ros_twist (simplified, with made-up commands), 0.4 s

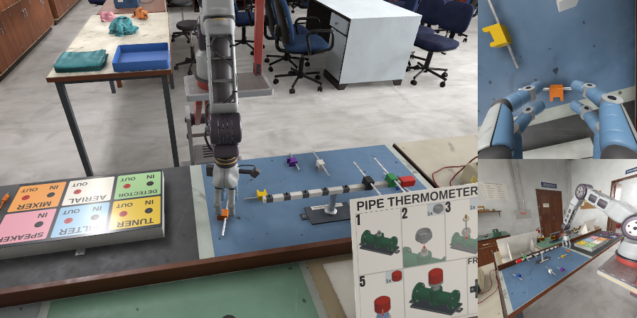R 807 -50 12, 0 0 -100, 96 -27 0, 42, tips 18 -29 147, 18 29 147, -18 29 147, -18 -29 147. Base. Camera 1507 -142 681, -80 14 -59, 18 98 0

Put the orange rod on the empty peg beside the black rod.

twist: {linear: {x: -0.004, y: 0.001, z: -0.075}, angular: {x: 0.00, y: 0.00, z: 0.02}}
gripper: {position: 0.034}
thumb: {thumb_x: 0.000, thumb_y: 0.015, thumb_z: 0.000}
index: {index_x: 0.000, index_y: -0.011, index_z: 0.000}
middle: {middle_x: 0.000, middle_y: -0.015, middle_z: 0.000}
ring: {ring_x: 0.000, ring_y: 0.013, ring_z: 0.000}
cmd_vel: {linear: {x: 0.000, y: 0.000}, angular: {z: 0.000}}
